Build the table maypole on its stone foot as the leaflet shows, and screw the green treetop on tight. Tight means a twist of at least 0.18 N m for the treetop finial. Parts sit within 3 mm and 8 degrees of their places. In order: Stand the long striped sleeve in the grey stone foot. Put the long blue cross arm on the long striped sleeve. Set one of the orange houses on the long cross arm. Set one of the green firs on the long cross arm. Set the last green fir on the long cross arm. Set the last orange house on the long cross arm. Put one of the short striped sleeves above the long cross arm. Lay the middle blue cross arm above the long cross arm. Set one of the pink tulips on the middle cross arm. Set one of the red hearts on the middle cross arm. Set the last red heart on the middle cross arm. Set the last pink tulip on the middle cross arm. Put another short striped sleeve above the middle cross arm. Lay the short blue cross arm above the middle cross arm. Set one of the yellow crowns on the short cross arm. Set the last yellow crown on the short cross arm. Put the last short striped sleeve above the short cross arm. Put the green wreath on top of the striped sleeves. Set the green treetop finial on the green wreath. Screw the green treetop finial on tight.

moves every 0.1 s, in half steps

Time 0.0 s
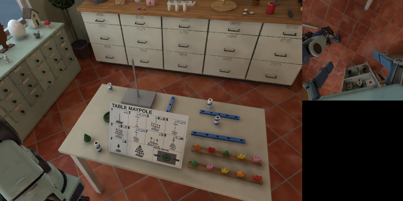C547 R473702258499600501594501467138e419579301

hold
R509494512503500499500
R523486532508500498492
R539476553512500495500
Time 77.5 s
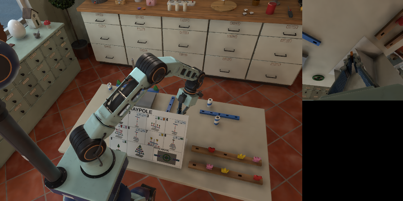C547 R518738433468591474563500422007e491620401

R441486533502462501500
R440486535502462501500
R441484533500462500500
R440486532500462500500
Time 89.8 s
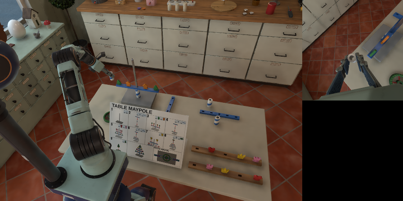C547 R413729528539586532565499424025e403626430

R548410477500524500500
R550412474500524500500
R550412474498522499500
R550414474498522499500
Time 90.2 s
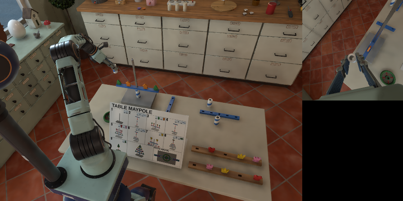C547 R425707522545586524549499413025e407615425

R553416473498522499500
R554416471498524499500
R551418472500522500500
R554418471500522500500
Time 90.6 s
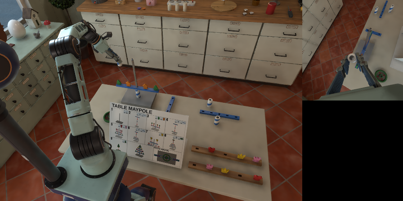C547 R436688516548586517534500406025e412607420

R558420469498522499500
R562422469498524499500
R565428468498522499500
R569438466499522497500
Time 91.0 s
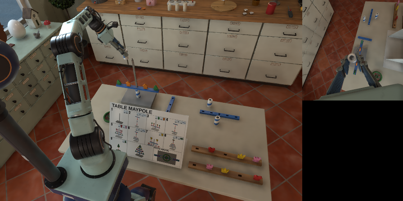C547 R450672509550586508518499402025e417602416

R558452472501518498500
R543470479500512500500
R525484489
hold
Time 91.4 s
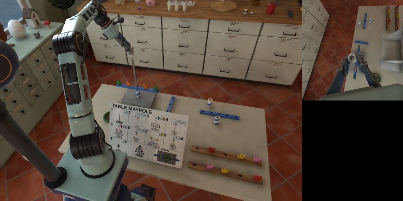C547 R458666505551586505510499401025e420600414

hold
hold
hold
R500518500
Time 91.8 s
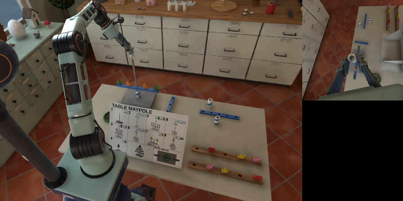C547 R458666505551586504510499401025e420600414

R499534502
R499536502
R500528500
R501524498
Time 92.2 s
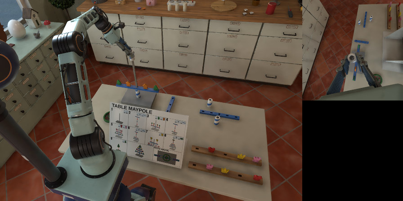C547 R458674505551586504510499401025e419601415

R500526500
R500546500
R500568500
R500590500
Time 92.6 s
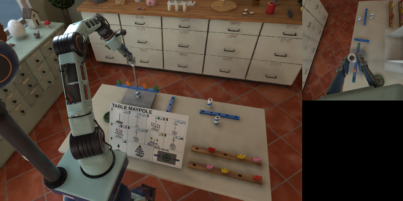C547 R458685505551586504510499401025e419602417

R497600501
R499604502e499528525
R500604500
R501604498
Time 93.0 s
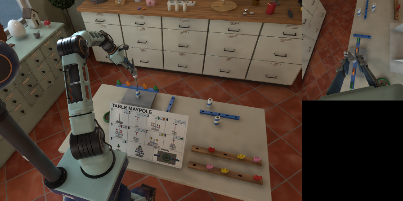C547 R458708505551586504510499401025e418608422

R500600500
R500590500
R500574500
R498550499
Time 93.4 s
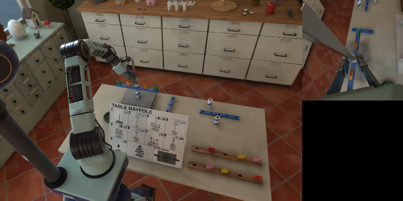C547 R458726505551586504510499401025e416617428

R497528501
R500512500
hold
hold
hold
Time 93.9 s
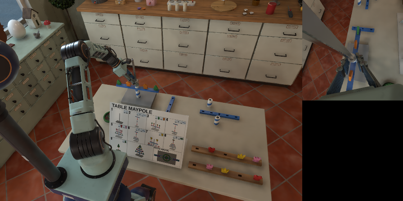C547 R458728505551586505510499401025e415618429

R500504500500500500521
hold
hold
R500498500
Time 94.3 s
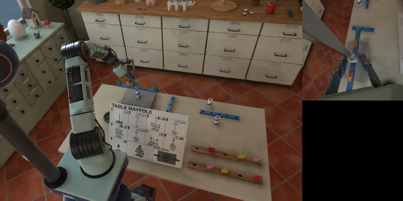C547 R458729505551586504510499401043e415619430

hold
hold
R494488499
R482468499
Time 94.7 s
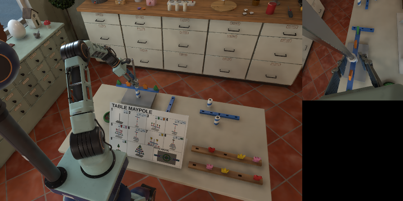C547 R458728505551586504510499401046e415618429

R473456498
R473454498
R480468498
R491486499
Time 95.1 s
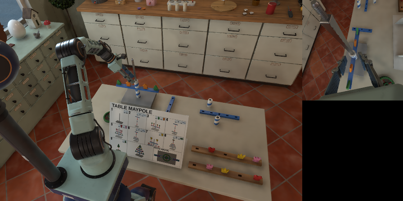C547 R452719505551586505511499401046e413614426

R498498499
hold
hold
R495496474499500502500
